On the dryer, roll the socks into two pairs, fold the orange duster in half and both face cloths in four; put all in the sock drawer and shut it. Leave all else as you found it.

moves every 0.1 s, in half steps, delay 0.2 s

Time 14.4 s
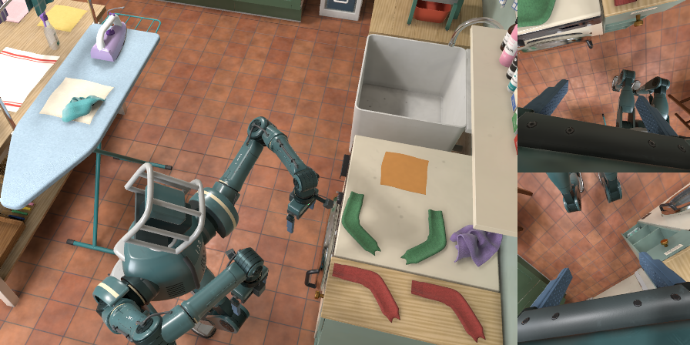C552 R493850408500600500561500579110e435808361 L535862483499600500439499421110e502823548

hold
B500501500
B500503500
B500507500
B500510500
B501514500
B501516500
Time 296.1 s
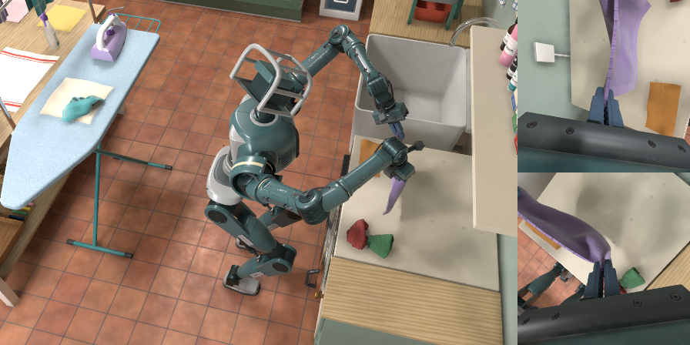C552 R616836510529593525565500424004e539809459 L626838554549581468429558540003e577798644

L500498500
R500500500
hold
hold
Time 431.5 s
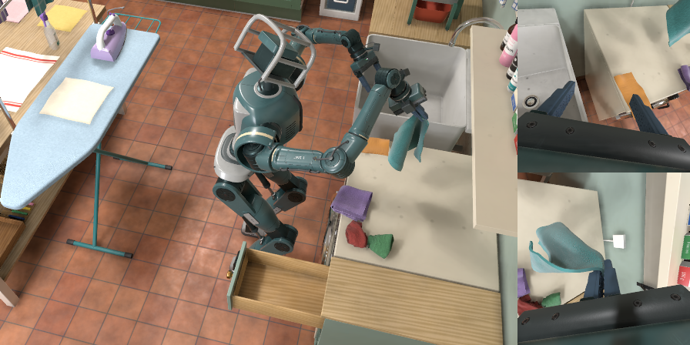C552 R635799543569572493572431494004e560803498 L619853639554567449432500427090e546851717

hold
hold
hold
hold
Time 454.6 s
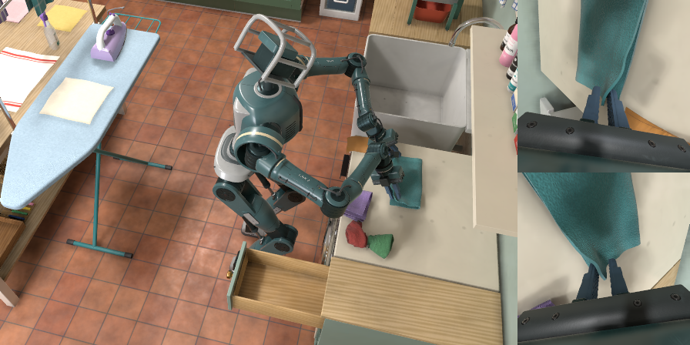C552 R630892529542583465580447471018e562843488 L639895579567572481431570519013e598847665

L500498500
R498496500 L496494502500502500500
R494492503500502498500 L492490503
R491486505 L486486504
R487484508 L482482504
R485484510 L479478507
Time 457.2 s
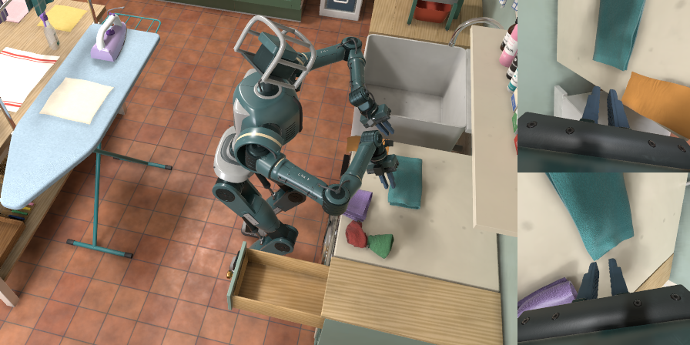C552 R623882533543583464580447471019e562839488 L629873591567572480431570520013e594837678

R511498507495480507540 L501486528
R515496508495472509535 L500482536
R515498510495468511500 L501478542
R515500510493468511500 L501476544
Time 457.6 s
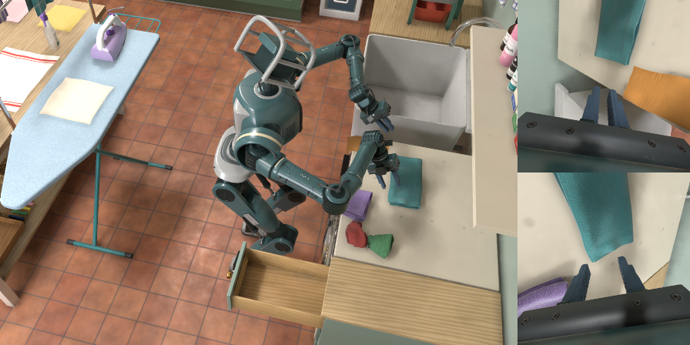C552 R625881535544584468585450484055e562838488 L629871597567572480431570520013e591836683

R518500512493466511500 L501478546
R518498512493466511500 L504478548
R518498512493464511500 L502476548
R516500512493464511500 L501476546
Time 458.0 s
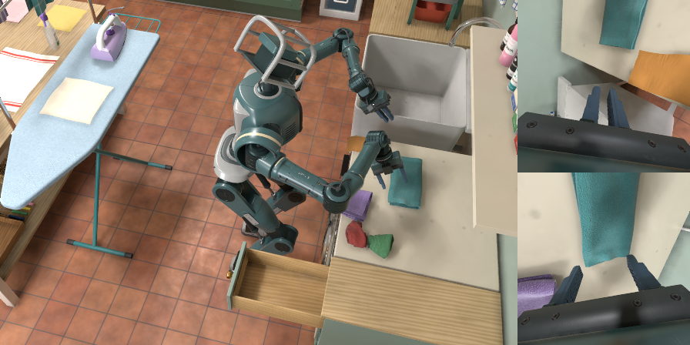C552 R629881537544586475590457509072e562836488 L630866606567572480431570520013e585834693

R516500512493466513500 L501478546
R516500512493466513500 L501478546
R518500512493466511500 L501480544
R516502512493464511500 L503480540
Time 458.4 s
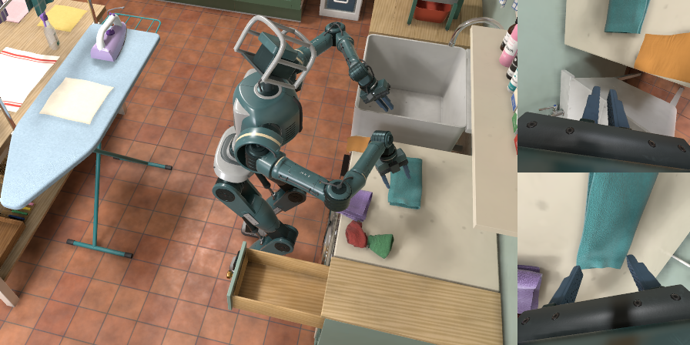C552 R632881540542589481588466534072e563835490 L630861616567572480431570520013e577833701

R516502512491464511500 L502484532
R518502514493466511500 L501490522
R518504514493466511500 L501494510
R518504514493466511500
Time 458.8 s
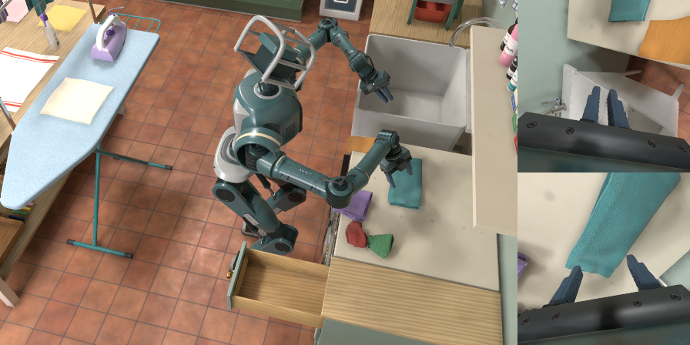C552 R636881543538591487578475557072e565834493 L630857623567572480431570520013e572833705

R518506516493466511500
R518508516493466511500
R518512516493464511500
R518512516491464511500
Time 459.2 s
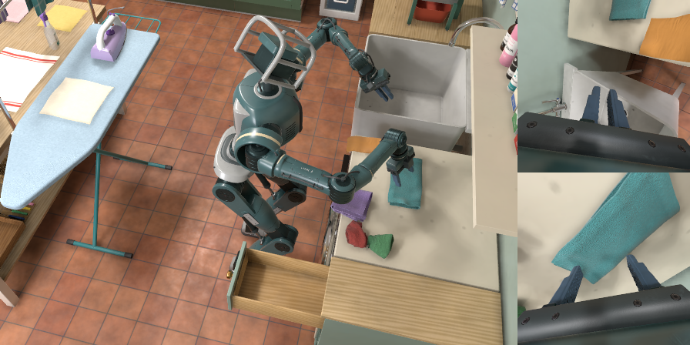C552 R640883546533594492563484576072e568834497 L631857624567572480431570520013e572832706

R516512516491466513500
R514512514493466513500
R512516513493466511500
R509516511493466511500
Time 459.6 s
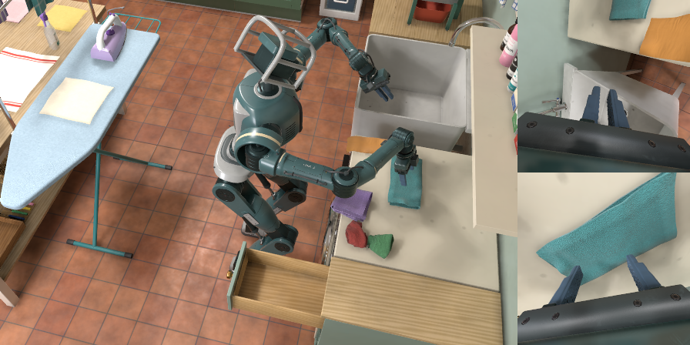C552 R643885549526596495542494591072e571834504 L631857624567572480431570520013e572832706

R507516509493470509500
R505518505495476507500
R502524504496486504500
R500526504
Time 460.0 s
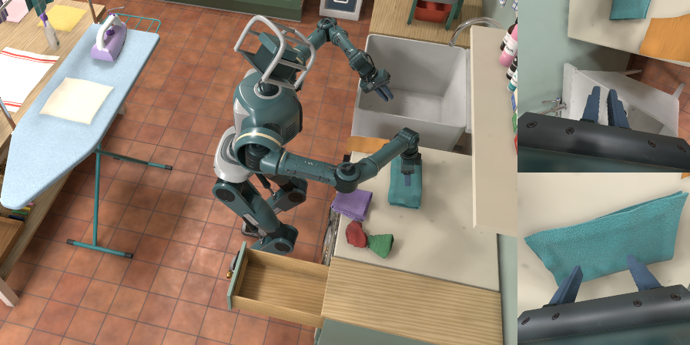C552 R645889551521598495521500598072e572836509 L631857624567572480431570520013e572832706

R500522502
R502516500 L500500502
hold
R500504502
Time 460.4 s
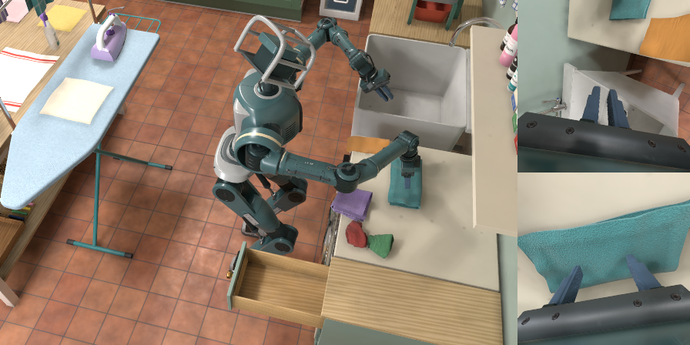C552 R645893552521598495519501598072e573838510 L631857624567572480431570520013e571832706

hold
hold
hold
R500506500
R500510500
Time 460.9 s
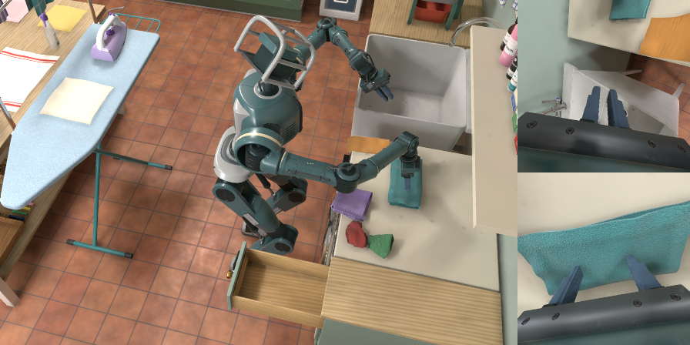C552 R645894552521598495519501598072e573838510 L631857624567572480431570520013e571832706

R500514502
R500514502
R502512502
hold
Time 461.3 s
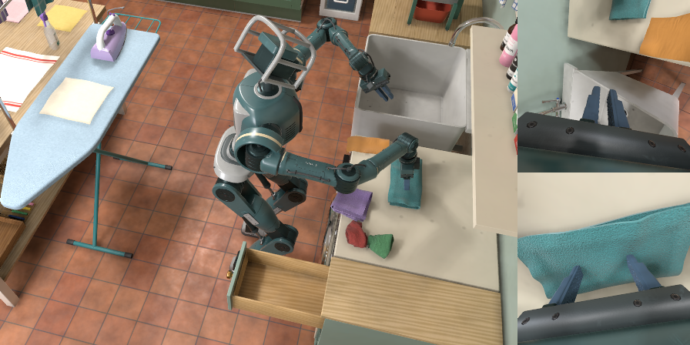C552 R645896552521598495519501598072e573839510 L631857624567572480431570520013e571832706

R500508500
hold
hold
hold
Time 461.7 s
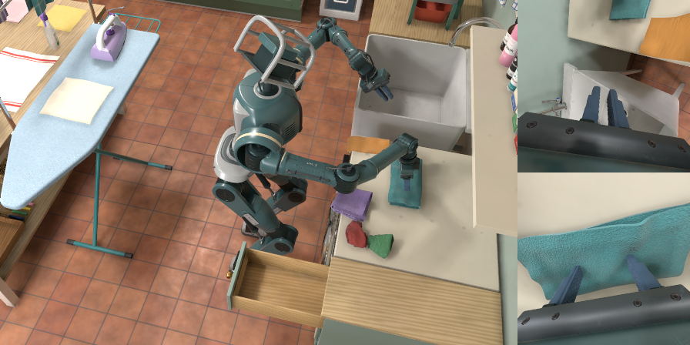C552 R645896552521598495519500598072e573839510 L630857624567572480431570520013e571832706

hold
R500508500500500500490
R500508500500500500490
R500508498500500502490
R500508498500500502490
R500508500498500500490
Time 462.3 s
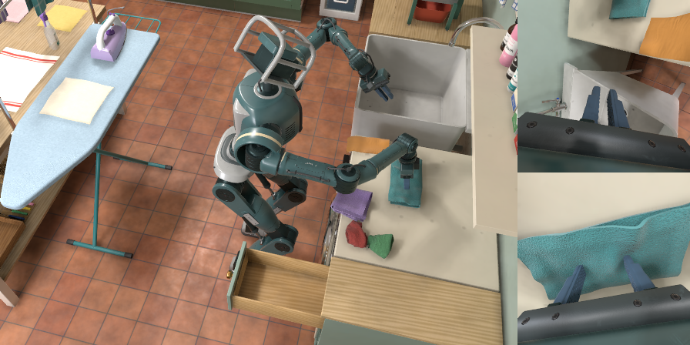C552 R645896552521598496519500598058e573840510 L630857624567572480431570520013e571832706

R500508500498500500490
R500508500500500500490
R500508498500500502490
hold
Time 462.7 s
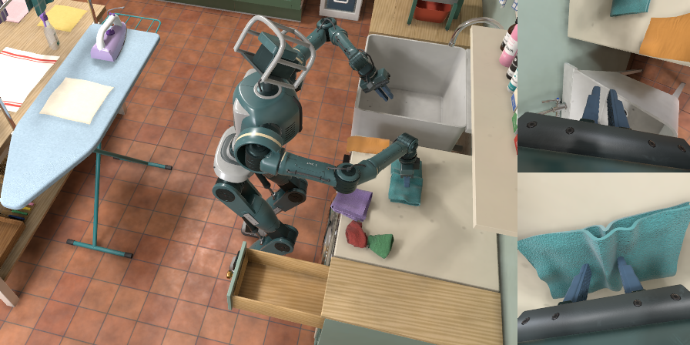C552 R645896552521598496519500598038e573840510 L630857624567572480431570520013e571832706

hold
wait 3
R500508498500500500503
hold
hold
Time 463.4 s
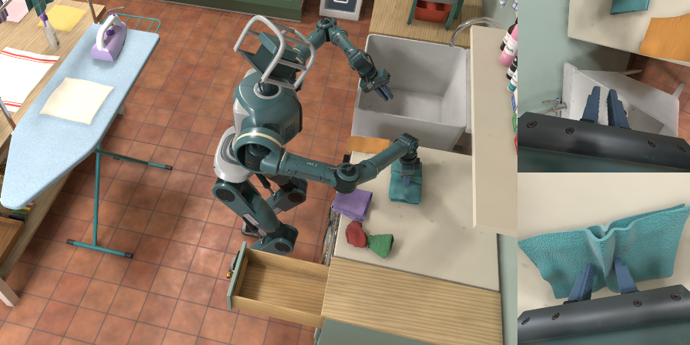C552 R645896552521598496519500598034e573840510 L630857624567572480431570520013e571832706

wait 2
R498508500498500500490
R498506500498500500490
R500506500500500502490
R500508498500500502490
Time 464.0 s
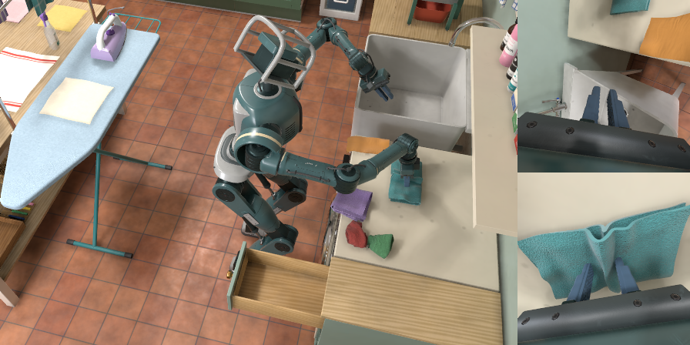C552 R645896552521598496519500598028e573839510 L630857624567572480431570520013e571832706

R500506498500500500490
R498506500500500500491
R500506500500500500491
R500506500500498500493
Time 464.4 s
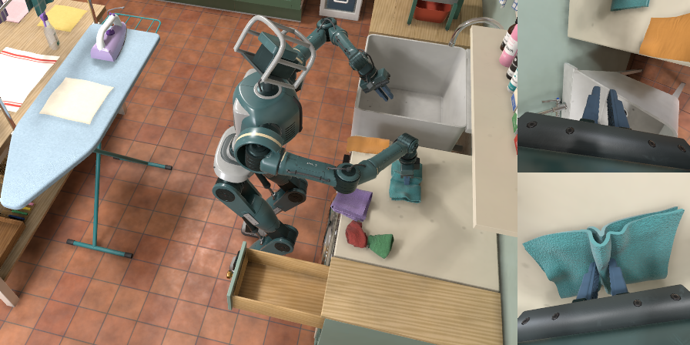C552 R645896552521598496519500598014e573839510 L630857624567572480431570520013e571832706

R500508500500498500493
R500506500500500502494
hold
hold
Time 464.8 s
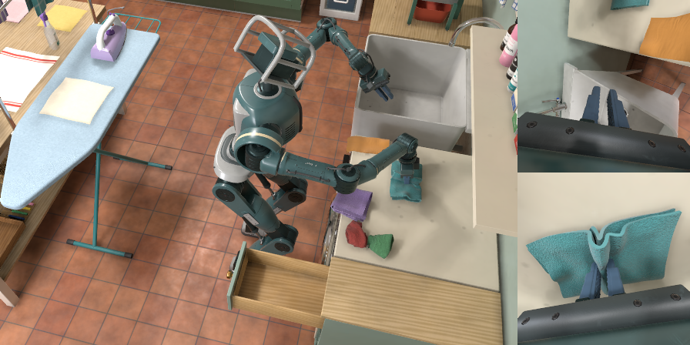C552 R645896552521598496518500598011e573839510 L630857624567572480431570520013e571832706

hold
hold
R500494500
R500484498
R500468498
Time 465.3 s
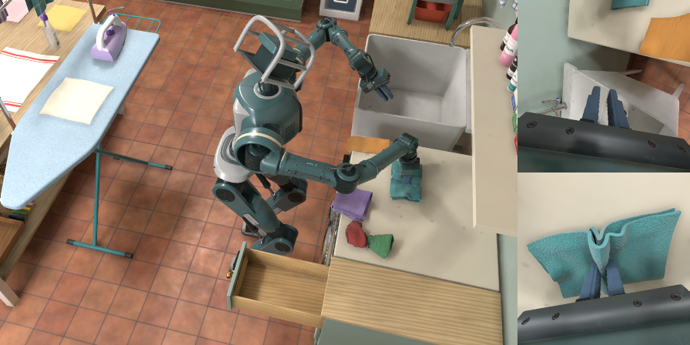C552 R645896552520598496519500598011e573839510 L630857624567572480431570520013e571832706

R500454500500502500500
R500440500500506498500
R500432500502510498500
R500430500504514498500
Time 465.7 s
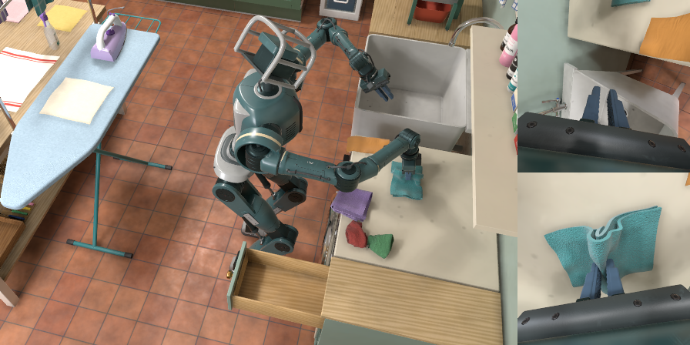C552 R645886552521598496520500598010e573834510 L631857624567572480431570520013e571832706

R500432500506518497500
R498444500506522497500
R498458500506524497500
R498470500508526497500
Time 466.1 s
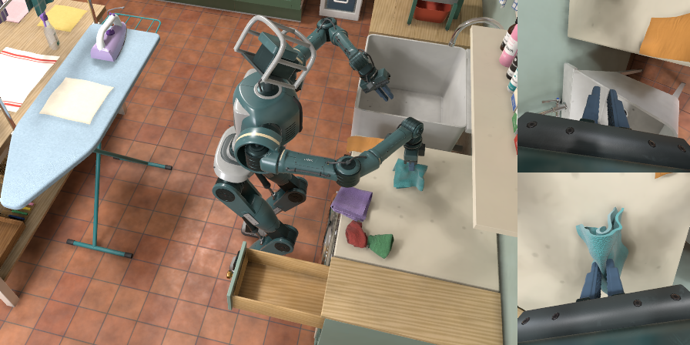C552 R645873552522597496531496595010e572828509 L631857624567572480431570520013e571832706

R498476498507530495500
R498480496507532495500
R498482498509532495500
R498484498509532495500
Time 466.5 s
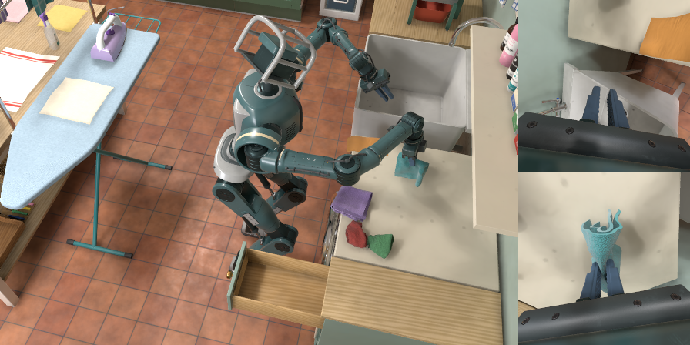C552 R644867552524597497550491586010e572825508 L631857624567572480431570520013e571832706

R496486498509530495500
R496488496509530495500
R498490496509530495500
R498492496507530495500
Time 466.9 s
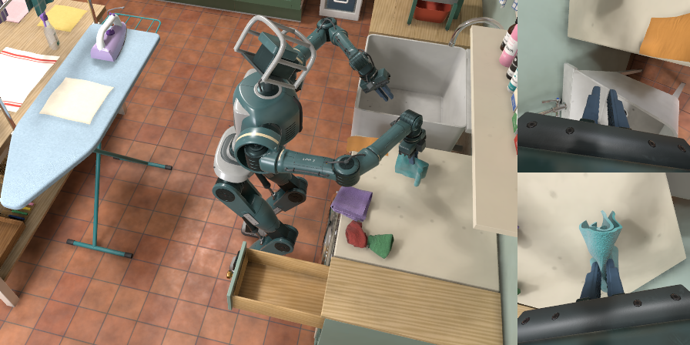C552 R643864552527596498567483572010e571824506 L631857624567572480431570520013e571832706

R496494496507530495500
R496496496509530495500
R498498496509532495500
R498498496508532497500
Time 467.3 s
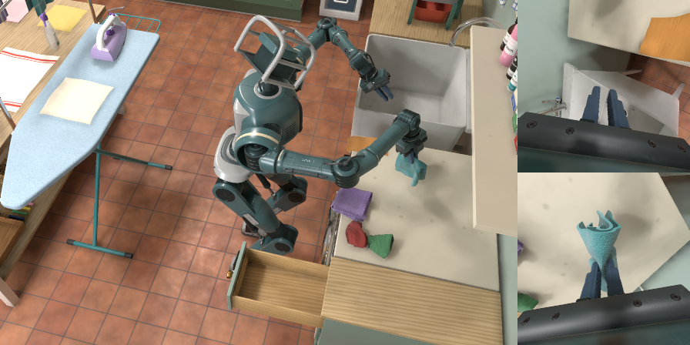C552 R643862551530595497580476555010e570824504 L631857624567572480431570520013e571832706

R498498496508530497500
R496498496509530495500
R496498496509530495500
R498498496509530495500
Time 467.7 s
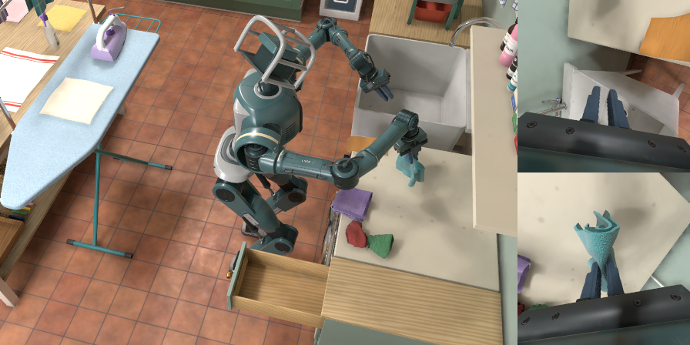C552 R642862550532595496589471534010e569824502 L631857624567572480431570520013e571832706

R498498496507530495500
R496498496507532495500
R496498496509532495500
R498498496509530495500
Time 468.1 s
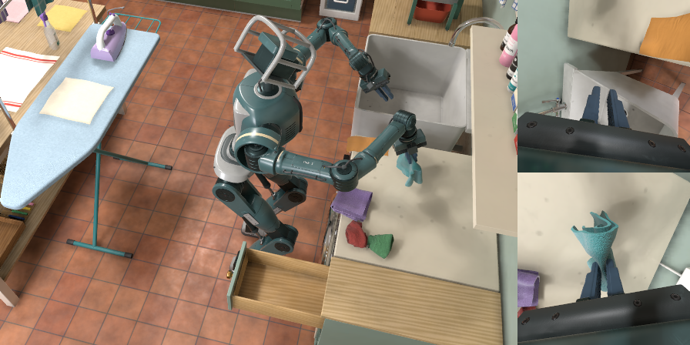C552 R641862549534594494593467512010e569824501 L631857624567572480431570520013e571832706

R498500496509530495500
R498500496507528495500
R498500496508526497500
R498500496506522497500
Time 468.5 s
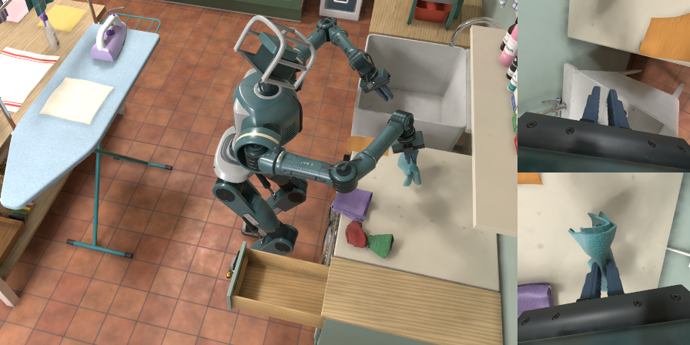C552 R641862548536593492592463490010e568824500 L631857624567572480431570520013e571832706

R498500498504516498500
hold
hold
hold
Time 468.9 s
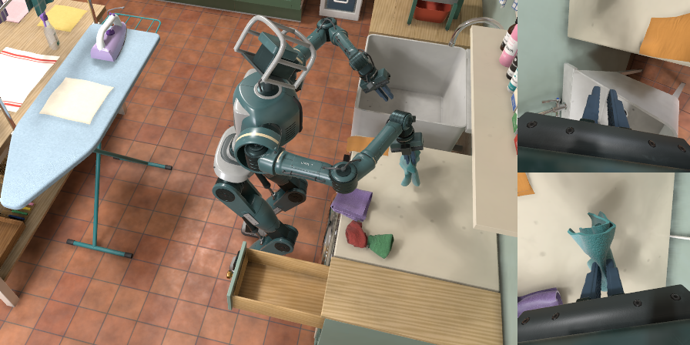C552 R640862548537593491590462479010e568824500 L631857624567572480431570520013e571832706

hold
hold
hold
hold
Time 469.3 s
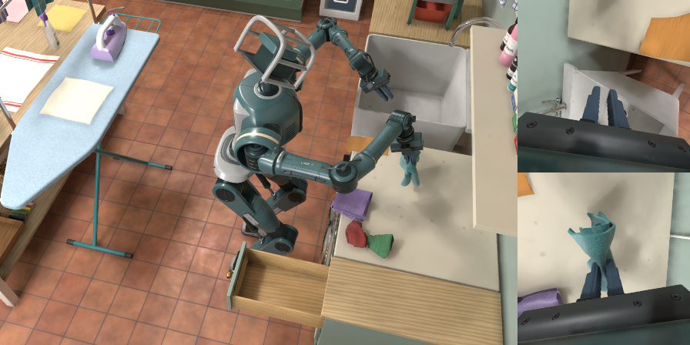C552 R640862548537593491590462479010e568824500 L631857624567572480431570520013e571832706

R500500500502502500500
hold
hold
hold
hold
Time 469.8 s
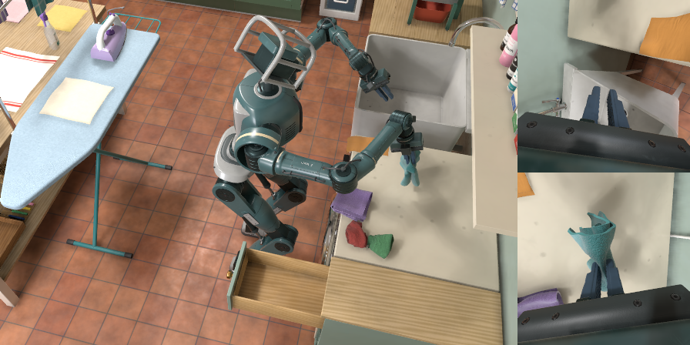C552 R640862548537593491590462479010e568825500 L631857624567572480431570520013e571832706

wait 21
R500504500500500496500
R498510500499500492500
R494518501499500488500
R492524499496502484500
R490528499496502482500
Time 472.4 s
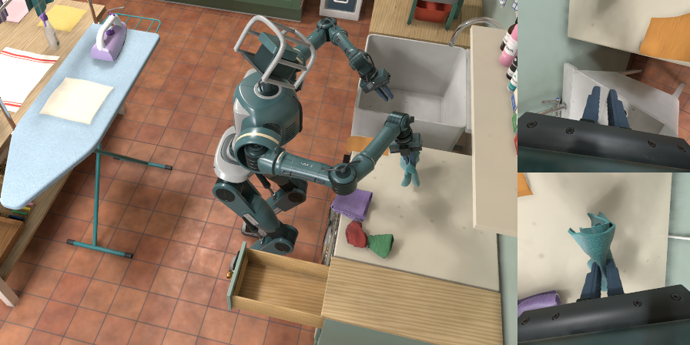C552 R640864548541591491588458480010e567826498 L631857624567572480431570520013e571832706

R488526501498500480500
R486524502498498480500
R484524502496500482500
R482522504496500482500
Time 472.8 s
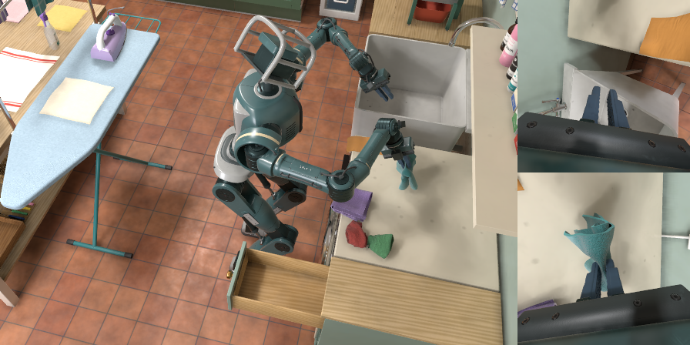C552 R637869548553584488582446480010e565829493 L631857624567572480431570520013e571832706

R478520505496500484500
R476518503496500486500
R476518503496500486500
R476514503496500486500
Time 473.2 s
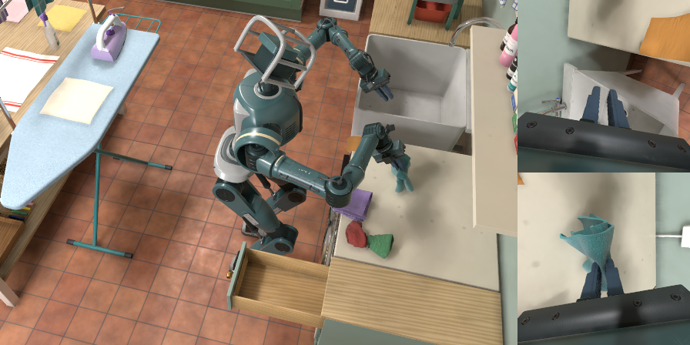C552 R633874549562577486575436482010e563832490 L631857624567572480431570520013e571832706

R476512503497500488500
R480508504497500492500
R486504504499500494500
R492502501
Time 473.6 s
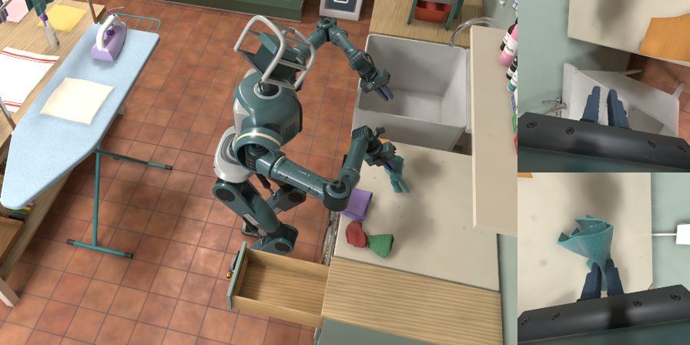C552 R628876549568572484570430483010e562833488 L631857624567572480431570520013e571832706

hold
hold
hold
hold
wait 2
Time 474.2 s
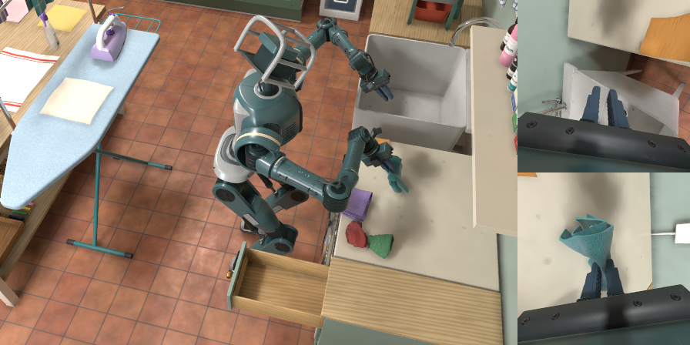C552 R627877549569571484569430483010e562834488 L631857624567572480431570520013e571832706

hold
B495501500
B482504500
B466507500
B455509500
L496498500 B453510500
